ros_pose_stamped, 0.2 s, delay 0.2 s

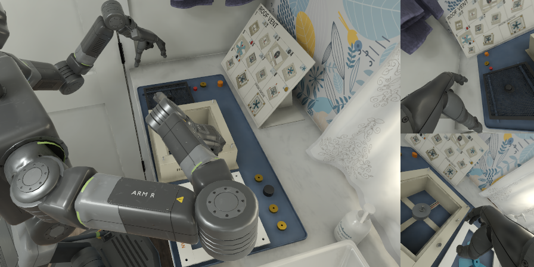R 393 -194 130, 0 1 -100, 97 -22 0, 61, tips 15 9 124, 24 84 126, 6 84 126, -10 40 66, -22 39 60. L 504 271 148, 0 0 -100, -100 0 0, 96, tips 15 12 123, 24 -105 124, 6 -106 125, -10 -40 66, -22 -39 60. Base. Camera 38 -630 822, 42 53 -74, 80 -61 2
right_pose: {position: {x: 0.3930, y: -0.1943, z: 0.1299}, orientation: {x: -0.783, y: -0.623, z: 0.000, w: 0.003}}
right_gripper: {position: 0.0605}
right_thumb: {thumb_x: 0.0147, thumb_y: 0.0088, thumb_z: 0.1242}
right_index: {index_x: 0.0236, index_y: 0.0843, index_z: 0.1256}
right_middle: {middle_x: 0.0062, middle_y: 0.0843, middle_z: 0.1256}
right_ring: {ring_x: -0.0100, ring_y: 0.0400, ring_z: 0.0661}
right_little: {little_x: -0.0216, little_y: 0.0393, little_z: 0.0598}
left_pose: {position: {x: 0.5035, y: 0.2714, z: 0.1476}, orientation: {x: 0.707, y: -0.707, z: -0.001, w: 0.002}}
left_gripper: {position: 0.0960}
left_thumb: {thumb_x: 0.0151, thumb_y: 0.0123, thumb_z: 0.1230}
left_index: {index_x: 0.0241, index_y: -0.1054, index_z: 0.1244}
left_middle: {middle_x: 0.0059, middle_y: -0.1062, middle_z: 0.1253}
left_ring: {ring_x: -0.0096, ring_y: -0.0403, ring_z: 0.0664}
left_little: {little_x: -0.0216, little_y: -0.0389, little_z: 0.0600}
base: {forward: 0.0000, left: 0.0000, turn_left: 0.000}

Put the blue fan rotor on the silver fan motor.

right_pose: {position: {x: 0.3600, y: -0.2685, z: 0.0876}, orientation: {x: -0.581, y: -0.814, z: 0.002, w: 0.004}}
right_gripper: {position: 0.0604}
right_thumb: {thumb_x: 0.0146, thumb_y: 0.0085, thumb_z: 0.1242}
right_index: {index_x: 0.0238, index_y: 0.0851, index_z: 0.1256}
right_middle: {middle_x: 0.0061, middle_y: 0.0845, middle_z: 0.1256}
right_ring: {ring_x: -0.0101, ring_y: 0.0400, ring_z: 0.0659}
right_little: {little_x: -0.0210, little_y: 0.0393, little_z: 0.0597}
left_pose: {position: {x: 0.5028, y: 0.2701, z: 0.1484}, orientation: {x: 0.707, y: -0.707, z: -0.002, w: 0.001}}
left_thumb: {thumb_x: 0.0150, thumb_y: 0.0120, thumb_z: 0.1231}
left_index: {index_x: 0.0241, index_y: -0.1054, index_z: 0.1243}
left_ring: {ring_x: -0.0097, ring_y: -0.0403, ring_z: 0.0670}
left_little: {little_x: -0.0212, little_y: -0.0390, little_z: 0.0603}
base: {forward: 0.0000, left: 0.0002, turn_left: 0.000}
